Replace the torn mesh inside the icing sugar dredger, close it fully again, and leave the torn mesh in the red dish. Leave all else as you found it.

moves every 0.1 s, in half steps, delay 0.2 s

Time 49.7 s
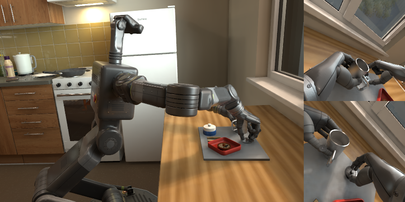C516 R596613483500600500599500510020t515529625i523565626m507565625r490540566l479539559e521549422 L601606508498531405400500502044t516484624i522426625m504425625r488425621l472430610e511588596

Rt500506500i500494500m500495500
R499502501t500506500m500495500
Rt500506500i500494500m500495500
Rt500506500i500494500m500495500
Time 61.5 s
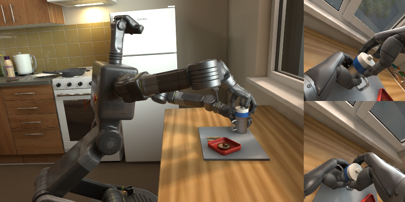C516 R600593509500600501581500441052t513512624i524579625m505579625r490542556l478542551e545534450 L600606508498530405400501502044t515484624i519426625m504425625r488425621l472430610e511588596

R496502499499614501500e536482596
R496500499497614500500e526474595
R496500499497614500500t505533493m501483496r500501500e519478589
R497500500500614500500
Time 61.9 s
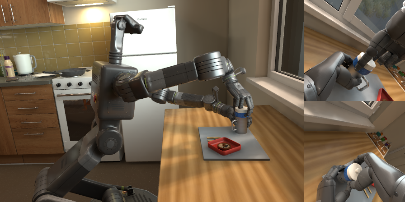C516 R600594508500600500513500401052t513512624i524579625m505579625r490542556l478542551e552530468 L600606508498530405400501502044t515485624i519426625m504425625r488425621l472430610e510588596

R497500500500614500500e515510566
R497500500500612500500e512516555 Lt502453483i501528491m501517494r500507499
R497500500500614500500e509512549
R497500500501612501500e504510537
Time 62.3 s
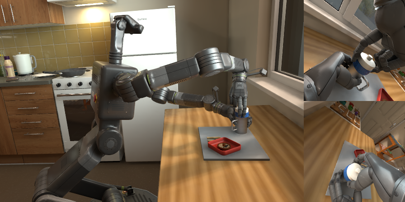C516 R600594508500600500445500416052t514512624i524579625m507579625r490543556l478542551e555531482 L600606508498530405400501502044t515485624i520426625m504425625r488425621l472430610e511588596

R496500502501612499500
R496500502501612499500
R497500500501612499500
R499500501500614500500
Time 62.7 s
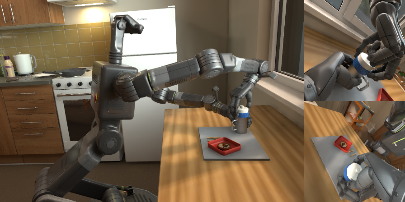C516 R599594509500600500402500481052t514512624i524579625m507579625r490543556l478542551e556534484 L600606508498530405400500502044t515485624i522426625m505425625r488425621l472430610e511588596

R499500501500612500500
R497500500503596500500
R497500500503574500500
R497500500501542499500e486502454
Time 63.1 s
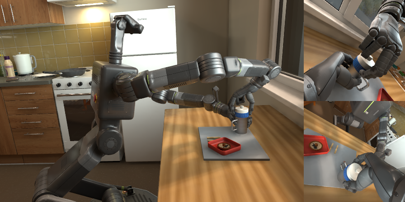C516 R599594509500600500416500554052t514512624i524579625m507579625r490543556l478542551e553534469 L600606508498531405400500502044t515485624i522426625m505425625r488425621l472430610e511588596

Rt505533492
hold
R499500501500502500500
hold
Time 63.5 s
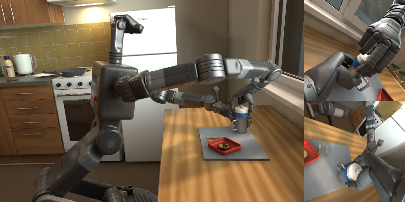C516 R599594509500600500428500569052t514512624i524579625m507579625r490543556l478542551e552534463 L600606508498531405400500502044t515485624i522426625m505425625r488425621l472430610e510588596

hold
R497500500500496500500t503519498i499491499m500490498
R497500500499492499500t500502500i500499500m500499500
R497500500500490497500t500499500i500501500m500501500
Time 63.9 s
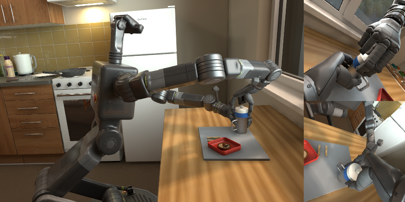C516 R599594509499600500427499569053t515511624i524579625m507579625r490543556l478542551e552535464 L600606508498531405400500502044t515485624i522426625m505425625r488425621l472430610e510588596

R497500500501484499500t499499500i500502500m500502500
R499500499500468500500t499499500i500502500m500502500
R499498501499446499500t499498500i500502500m500502500
R499496501499422499500t500494500i500507500m500508500r500498502l500499501
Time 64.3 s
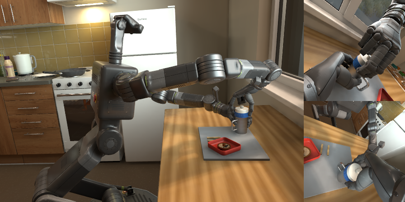C516 R599594509500600500419500559058t515509624i524581625m506582626r490543556l478542551e553535467 L600606508498531405400500502044t515485624i522426625m505425625r488425621l472430610e510588596

R499496501500402500500t500495500i500507500m500507500r500499504l501498505 Lt503452483i498528491
R497498503499392501500t500498500r500499503l500499504e507492583
R497496503499388499500i500501500m500501500r500499506l500499503e501472566
R497494500499388499500l500500502
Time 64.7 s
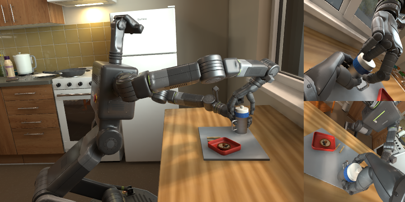C516 R600594509500600500401500488069t515504624i524588625m506589626r490541560l478540555e556536482 L601606508498530405400500502044t515485624i520426625m505425625r488425621l472430610e511588596

R496496499499390501500t500501500r500499505
R497498500499390501500r500500502l500500502e489462503
R499496501499388499500r500500502
R499496501499390499500l500500502
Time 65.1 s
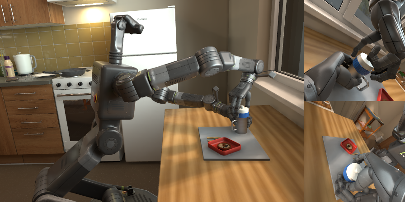C516 R599594509500600500431500427069t515505624i524588625m506589626r490540565l478540557e555528486 L601606508498531405400501502044t515485624i520426625m505425625r488425621l472430610e511588596

R499498499500390500500
R497498500500392500500l501499502
R499498501500390500500e482490428
R499498501499390501500e481510411
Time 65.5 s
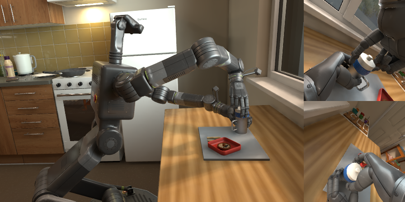C516 R600594508500600500504500400069t515505624i524588625m506589626r490540566l478539559e550520477 L601606508498531405400501502044t515485624i520426625m505425625r488425621l472430610e510588596

R499498501500390500500e481536397
R499498501500392500500
R499498501500390500500e465546394
R497496500500390500500
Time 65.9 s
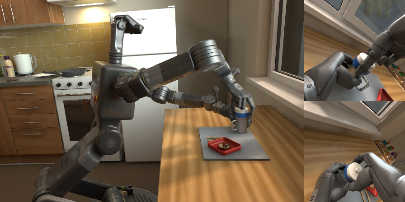C516 R600594509499600500574501433069t515505624i524588625m506589626r490540566l479539560e546525457 L601606508498530405400500502044t515485624i520426625m505425625r488425621l472430610e511588596

R499498499501392499500
R499496501501394499500
R499498501500400500500
R500498500500412500500
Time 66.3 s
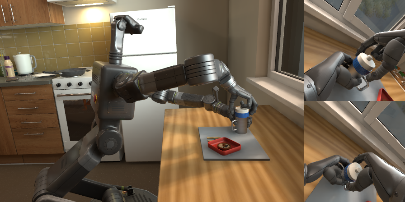C516 R600594509500600500600500505069t515505624i524588625m506589626r490540566l479539560e537533439 L601606508498531405400501502044t515485624i520426625m505425625r488425621l472430610e511588596

R500498500501430499500e479514475
R500498500501456499500
hold
hold
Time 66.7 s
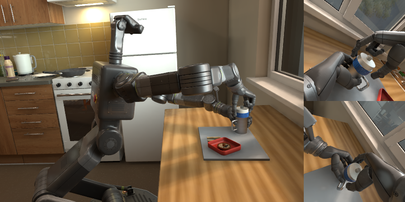C516 R600593509501600500585500553069t515505624i524588625m506589626r490540566l479539560e532537433 L601606508498531405400501502044t515485624i520426625m505425625r488425621l472430610e511588596

hold
R499498499500502500500t500502500i500499500m500498500
R499498499500506500500t500505500i500495500m500495500
R497498500500506500500t500505500m500495500
R497498503500506500500t500505500i500495500m500495500
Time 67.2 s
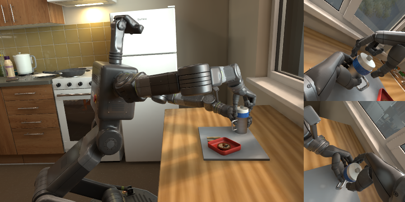C516 R600594508500600500585500553065t515507624i524586625m506587626r490540566l479539560e532537433 L601606508498531405400501502044t515485624i520426625m505425625r488425621l472430610e511588596

R497498503500508500500t500505500i500495500m500495500
R499498501500512500500t500504500i500495500m500495500
R497498500500530500500t500501500i499499500m500499500
R497498500499552501500t502513499i499495499m500494498r500500498l500501498
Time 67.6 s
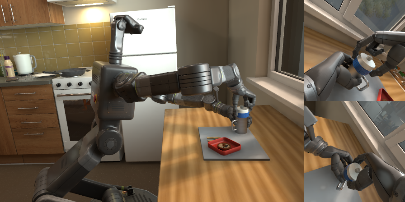C516 R600594509500600500589500545055t514511624i524581626m507582626r490540566l479539560e532537433 L601606508498531405400501502044t515485624i520426625m505425625r488425621l472430610e511588596

R497498500499578501500t503525497i498489499m499488497r500500497l501500497e529492533
R499498501500598500500t503532494i498484498m499484496l501500497
R500498500500610500500r500500497l501500497
R500498500499612499500t503532492i498482497m500482496r500500497
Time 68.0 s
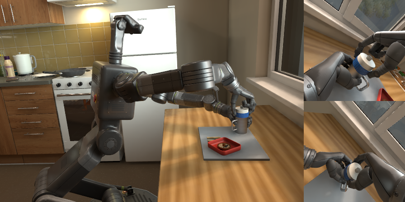C516 R600594509499600500599501489052t515513625i524581625m506581625r491540563l479539557e538535439 L600606508498531405400501502044t515485624i520426625m505425625r488425621l472430610e511588596

R500498500499612499500m500483496l500500498e550474593
R500498500500610500500t503533492r499500497l500500498e543476595
R499498499500612500500
R499498499499612499500m500484496r500501497l500501498
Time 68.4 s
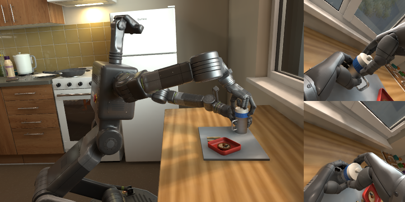C516 R600594508500600501561501421052t514513624i524580625m506580625r490540560l479539554e548529457 L601606508498530405400500502044t515485624i520426625m505425625r488425621l472430610e510588596

R499498499500612500500e528506581
R499498499500612500500e520502576
R497498500500610500500r499501498l500501499e515500572
R497498500500610500500
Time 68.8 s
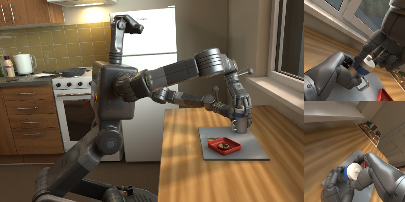C516 R600594508500600500496500400052t514513624i524580625m506580625r491541558l479540552e553530474 L601606508498530405400501502044t515485624i520426625m505425625r488425621l472430610e511588596

R499498499500610500500e510516551
R497498497500610500500r500502499l500501499e509512544
R497498500500610500500e504508534
R497498500500610500500
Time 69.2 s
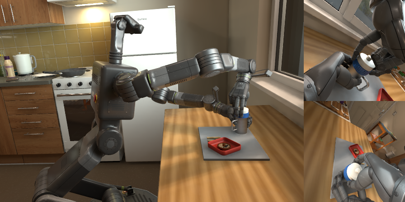C516 R600594508500600500420500440052t514513624i524580625m506580625r490542556l478542551e555532485 L600606508498530405400501502044t515485624i520426625m505425625r488425621l472430610e511588596

R497498500501610499500
R497498497501610499500
R497498500500610500500
R497498500500608500500
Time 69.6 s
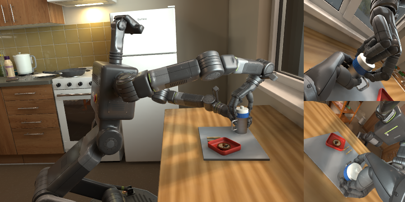C516 R600594508500600500401500514052t513513624i524580625m506580625r490543556l478542551e556535481 L600606508498530405400501502044t515485624i520426625m505425625r488425621l472430610e511588596

R497498500500592500500e477502413
R497498500501570499500
R497498500501538499500
Rt506533492
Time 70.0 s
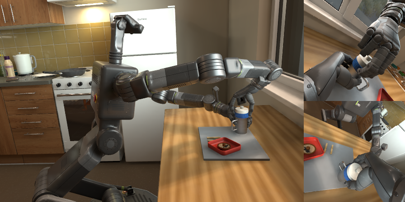C516 R600594508499600500424500565052t513513624i524580625m506580625r490543556l478542551e552535465 L600606508498531405400501502044t515485624i520426625m505425625r488425621l472430610e510588596

hold
hold
hold
R497496500500502500500
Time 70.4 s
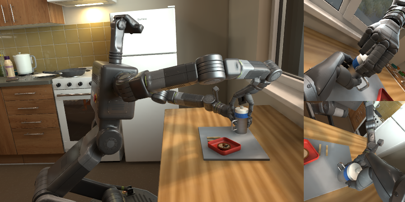C516 R600594508500600500427500569052t515513624i524580625m506580625r490543556l478542551e552535463 L600606508498530405400501502044t515485624i520426625m505425625r488425621l472430610e510588596

Rt503525495i499487498m500488497
R497498500500498500500t501509499i500496499m500496499
R497498500500494500500t500499500i500501500m500501500
R497498500500490500500t500499500i500501500m500501500
R497498500499486499500t500499500i500502500m500501500
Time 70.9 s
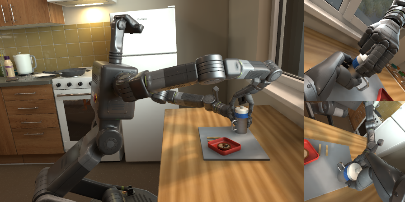C516 R600594508500600500427500568054t514512624i524581625m506581625r490543556l478542551e552535464 L600606508498530405400501502044t515485624i520426625m505425625r488425621l472430610e510588596

R497498500499468499500t500498500i500502500m500502500
R499496501500448500500t500494500i500505500m500505500r500499501l500499501
R497498503500422500500t500493500i500507500m501508500r500499502
R497498503500400500500t500496500i500504500m500505500r500498506l501498505
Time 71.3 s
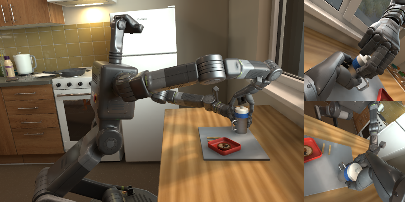C516 R599594508500600500416500555059t515509624i524583625m506584625r490543556l478542551e554536470 L600606508498531405400501502044t515485624i520426625m505425625r488425621l472430610e510588596

R497498503499390499500m500501500r500499504l501499504e511490582
R497496503497390500500t500501500l501499506e502472571
R497494500497390500500r500498503
R497496500499388501500r500498503l500499503
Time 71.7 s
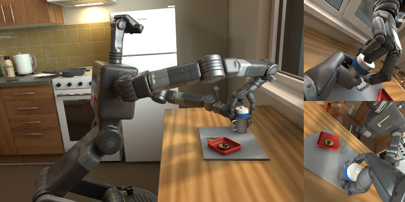C516 R600594508500600500402500479069t514504624i524589625m506589625r490541561l479540556e556534484 L600606508498530405400500502044t515485624i520426625m505425625r488425621l472430610e511588596

R499498499500390500500r500499503e489460500
R499498501500390500500l500500501
R499496501500390500500
R499500501500390500500r500501501
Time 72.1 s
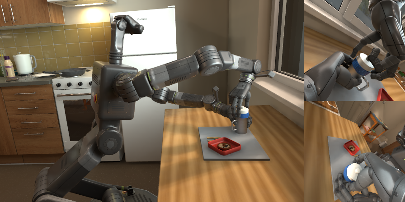C516 R600594508500600500447500415068t514505624i524589625m506589625r490539564l478539559e554525485 L600606508498531405400501502044t515485624i520426625m505425625r488425621l472430610e510588596

R499498501500390500500r500501501
R496498502500390500500e482492426
R496498502500390500500r500500501e483516407
R499498501500392500500e481536397
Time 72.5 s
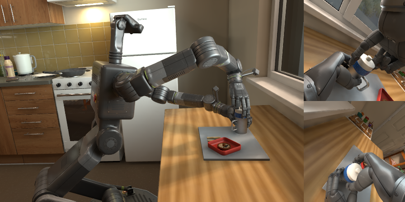C516 R600594508500600500515500401068t514505624i524589625m506589625r490540565l478539560e550520473 L600606508498530405400501502044t515485624i520426625m505425625r488425621l472430610e510588596

R499498501499392499500e475544398
R499498501499390499500
R497496500501390499500
R497496500501392499500
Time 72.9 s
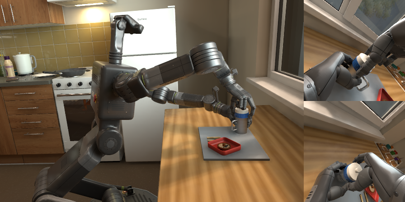C516 R600595509499600500581500441068t514505624i524589625m506589625r490540566l478539560e544527452 L601606508498531405400501502044t515485624i520426625m505425625r488425621l472430610e510588596

R499498499500394500500
R500500500500398500500
R500498500500412500500 Lt502452483i501528491m499517494
R500498500503428500500
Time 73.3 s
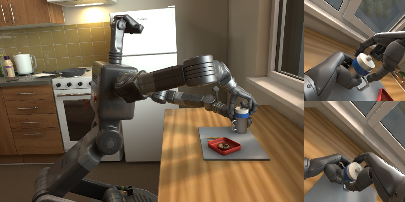C516 R599594508500600499597500522068t514505624i524589625m506589625r490540566l478539560e535535436 L601606508498531405400501502044t515485624i520426625m505425625r488425621l472430610e510588596

R500498500503458500500
R500498500501482499500 Li498527491
R499498501500496500500
hold
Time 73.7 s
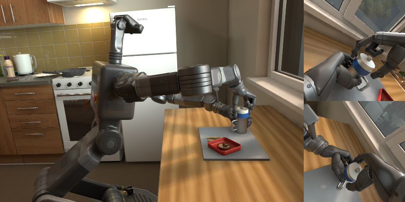C516 R600594508500600500584500554068t514505624i524589625m506589625r490540566l478539560e532538432 L601606508498531405400500502044t515485624i523427625m504425625r488425621l472430610e510588596

hold
R497498500500504500500t501505500i500495500m500496500
R497498500500506500500i500494500m500495500
R499498501500506500500t500505500i500494500m500495500
